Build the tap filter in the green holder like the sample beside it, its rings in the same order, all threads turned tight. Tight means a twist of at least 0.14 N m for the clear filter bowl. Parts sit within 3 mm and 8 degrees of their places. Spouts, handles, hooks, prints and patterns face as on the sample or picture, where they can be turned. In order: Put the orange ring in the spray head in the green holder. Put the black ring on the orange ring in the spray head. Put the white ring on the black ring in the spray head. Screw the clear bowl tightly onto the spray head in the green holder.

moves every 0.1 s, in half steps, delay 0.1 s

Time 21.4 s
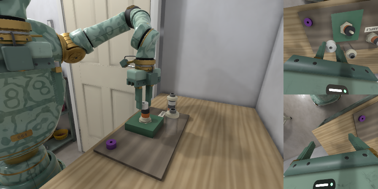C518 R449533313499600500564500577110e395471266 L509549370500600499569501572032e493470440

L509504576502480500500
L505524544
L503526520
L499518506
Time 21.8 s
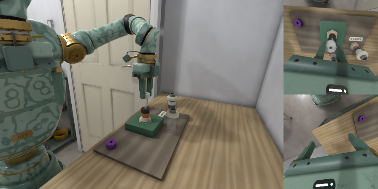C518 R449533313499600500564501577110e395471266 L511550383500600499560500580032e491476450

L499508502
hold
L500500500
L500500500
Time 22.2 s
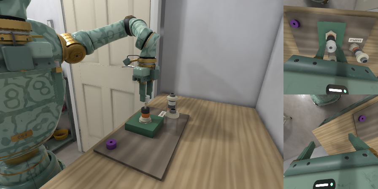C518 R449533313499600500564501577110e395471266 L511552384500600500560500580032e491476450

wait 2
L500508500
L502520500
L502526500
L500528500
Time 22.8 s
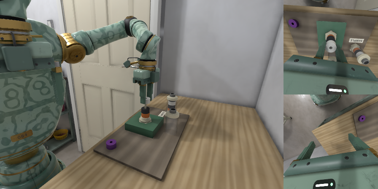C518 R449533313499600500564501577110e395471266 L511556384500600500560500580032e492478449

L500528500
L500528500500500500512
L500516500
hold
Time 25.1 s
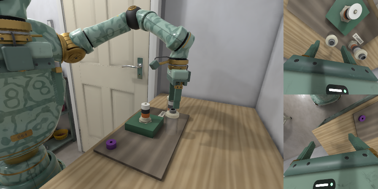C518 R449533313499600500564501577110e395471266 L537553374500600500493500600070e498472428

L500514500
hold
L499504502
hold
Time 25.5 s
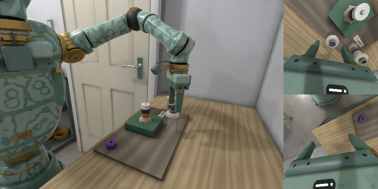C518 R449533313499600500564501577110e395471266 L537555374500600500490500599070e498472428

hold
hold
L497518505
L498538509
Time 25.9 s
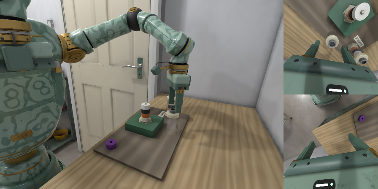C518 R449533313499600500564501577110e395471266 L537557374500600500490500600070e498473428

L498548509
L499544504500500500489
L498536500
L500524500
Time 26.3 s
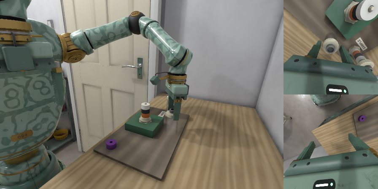C518 R449533313499600500564501577110e395471266 L537566375500600500490500600059e500477427

L500514500
L500506500500500500479
hold
L498502500
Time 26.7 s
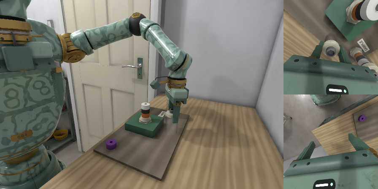C518 R449533313499600500564501577110e395471266 L537568375500600500490500600047e501478427

L498500500
L498496500500498500500
L496474501500486500500
L496448501500474500500
L489422505500468500500
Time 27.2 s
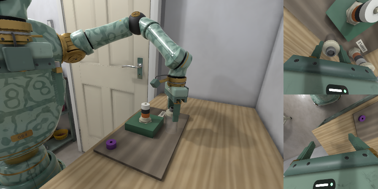C518 R449533313499600500564501577110e395471266 L537563375500600500481500598047e499474427

L478412510500466500500
L462408513500466500500
L449414517500466502500e460448537
L437424522500466502500e460462547
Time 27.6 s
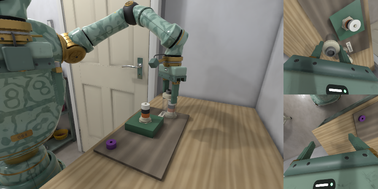C518 R449533313499600500564501577110e395471266 L530545378501600499458501591047e492463434

L430434524502466501500e460472553
L424452527502466501500
L426468525502466501500
L445494520500466502500
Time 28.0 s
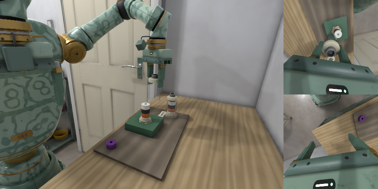C518 R449533313499600500564501577110e395471266 L515535382501600499437501578047e483457443

L468514512500468502500
L487520505500480502500
L494514501500492500500
L498506499
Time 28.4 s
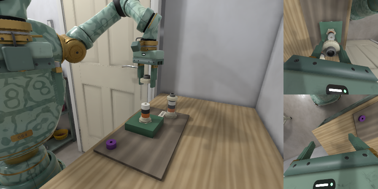C518 R449533313499600500564501577110e395471266 L511538384500600499426500567047e481456444

L498502500
hold
hold
hold
L499516502500486500500
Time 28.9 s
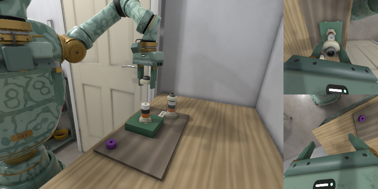C518 R449533313499600500564501577110e395471266 L511538384500600499426501567047e481456444

L499534504500472500500e508504492
L501550504500464500500e515508486
L500556502500466500500e518510483
L500554502500478500500
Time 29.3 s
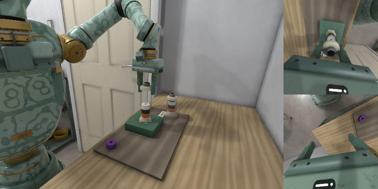C518 R449533313499600500564501577110e395471266 L511548384500600500413500549047e484457441

L498542500
L498524500
hold
hold
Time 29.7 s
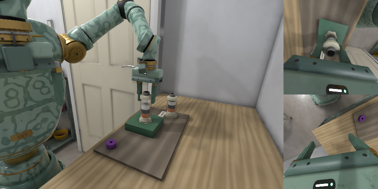C518 R449533313499600500564501577110e395471266 L511554384500600499411500546047e486459440

hold
L498502500
L498506500
L498512500
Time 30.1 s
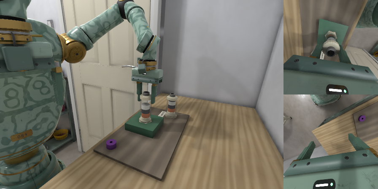C518 R449533313499600500564501577110e395471266 L511555384500600499411500546047e487459439

L498512499500508500500
L496508499500544500500
L498504500500586500500
L498504500500608500500
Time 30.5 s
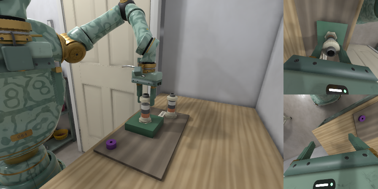C518 R449533313499600500564500577110e395471266 L510556384501600500429501571047e488463441

L498504500500612502500e515550535
L496504501500614502500
L497504503500612502500
L497504503500612502500
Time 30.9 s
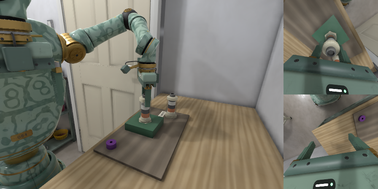C518 R449533313499600500564501577110e395471266 L511556384501600500502500600047e491472447

L497504503500612502500
L497504503500614502500e508538517
L497504503500614502500
L497504503500614502500
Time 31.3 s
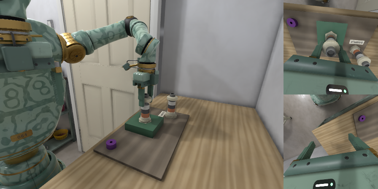C518 R449533313499600500564500577110e395471266 L510556384500600499574500568047e492479450

L497504503500614500500
L499504502500612500500e505526505
L499504502500614500500
L499504502500614500500
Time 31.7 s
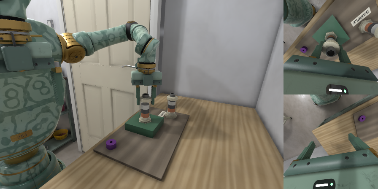C518 R449533313499600500564501577110e395471266 L510556384500600500600500494047e493483452

L499504502500614500500e503522505
L499504502500612500500
L499504502500612500500
L500504500500614500500
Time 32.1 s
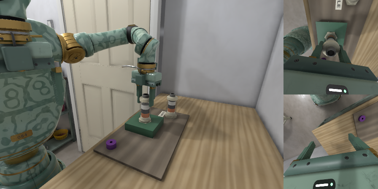C518 R449533313499600500564501577110e395471266 L510556384501600500564499424047e494487452

L500504500500614500500
L500504500498612500500e501520506
L500504500498614500500
L500504500498612500500
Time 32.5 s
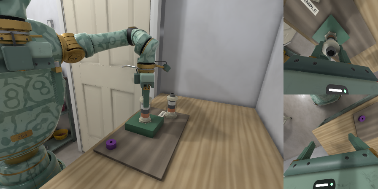C518 R449533313499600500564501577110e395471266 L510557384501600500489500401047e494489453

L500504500498614500500
L500504498499614502500e503518503
L498504499499612502500
L498504499498614500500
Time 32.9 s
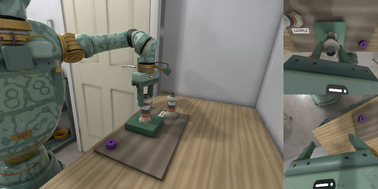C518 R449532313499600500564501577110e395471266 L510557384501600501421501439047e494492453

L498504499496606501500
L498504499499568502500
L498504499499526502500
hold
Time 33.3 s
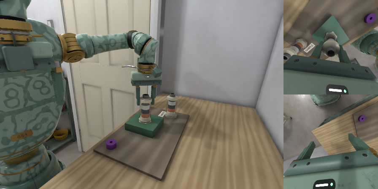C518 R449533313499600500564501577110e395471266 L511557384501600500401501485047e494493454

hold
L498504499499500502510
L498504499499492502500
L498504499500454502500
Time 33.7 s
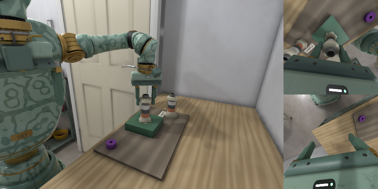C518 R449533313499600500564501577110e395471266 L510557384501600500401501483057e494493454

L498500500500412500500e500494498
L498498500500390500500
L498498500500386500500e500494498
L500498500502384500500
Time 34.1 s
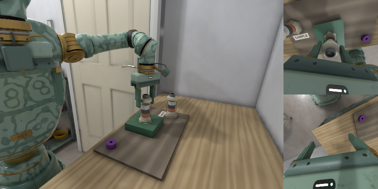C518 R449532313499600500564501577110e395471266 L510557384501600499436500423057e494491453

L500498502502384500500
L500498502500384500500e498492500
L498500500500384500500
L498500500502384500500
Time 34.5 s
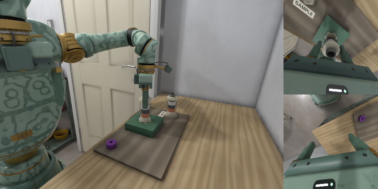C518 R449533313499600500564501577110e395471266 L510557384501600500515499401057e494489453

L500498500502384500500e501488494
L500498500500384500500
L499500502500384500500
L500498500500384500500e499484494
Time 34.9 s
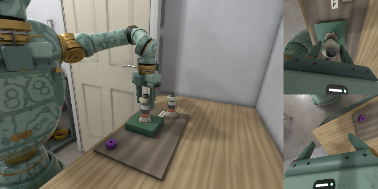C518 R449533313499600500564501577110e395471266 L510557384501600500583500445057e494486452

L500498500500384500500
L498498500500386500500
L498498500502384500500e498480492
L500498500502384501500
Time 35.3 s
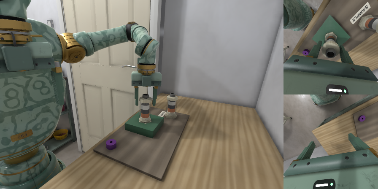C518 R449533313499600500564501577110e395471266 L510557384501600500597499525057e493482451

L500500500500384500500
L500498500500384500500e495476495
L499498502500392500481
L500498502500432500500
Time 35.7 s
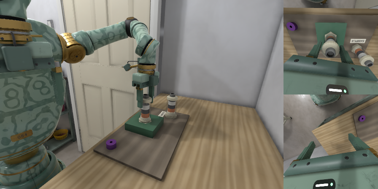C518 R449532313499600500564501577110e395471266 L510557384500600500548500588056e492477449

L500500500500482500500
L500500500500542500500
L498500500500588500500
L498500499498612500500e505532513
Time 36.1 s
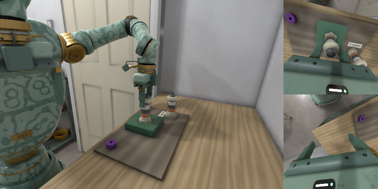C518 R449533313499600500564501577110e395471266 L510557384500600500565500576047e492478449

L498500499498616500500
L498500499498618500500
L498500499499616502500
L496500499499616502500e504526507
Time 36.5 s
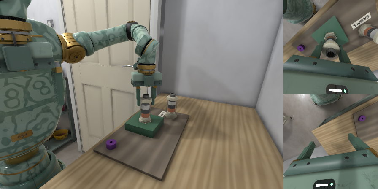C518 R449533313499600500564501577110e395471266 L511557384501600500600499503047e493483451

L496502499499616502500
L496502501499616502500
L496502501499616502500
L496502501500616502500
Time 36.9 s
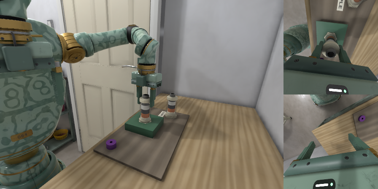C518 R449533313499600500564501577110e395471266 L511557384501600500569499428047e494487453

L496502501500616502500e503518503
L496502501500616502500
L496502501500616502500
L496502501500616502500
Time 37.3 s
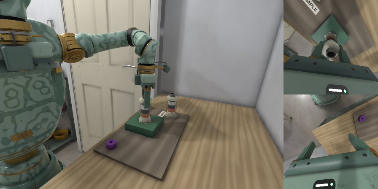C518 R449533313499600500564501577110e395471266 L511557384501600500493500400047e494490453

L496502501500616502500
L496502501500616500500e502516501
L496502501500616500500
L498502500500616502500
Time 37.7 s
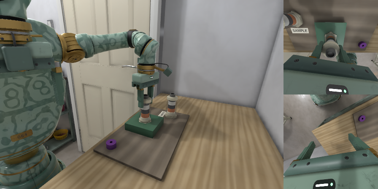C518 R449533313499600500564501577110e395471266 L510558384501600500422501438047e494492453

L498502500500616502500
L498502500498618500500
L496502501498610500500
L498502500498570500500e501512504
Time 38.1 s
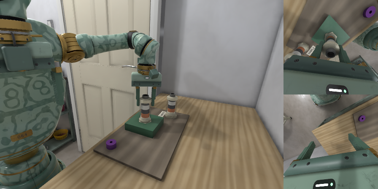C518 R449533313499600500564501577110e395471266 L510558384501600500401501516047e494493454

hold
hold
L498502499500500500500
hold
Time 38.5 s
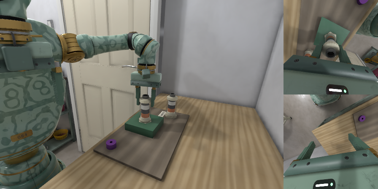C518 R449533313499600500564501577110e395471266 L510558384501600500404501527047e495494454

hold
L498502500498498500510
L498502500498492500500
L498502500500454500500
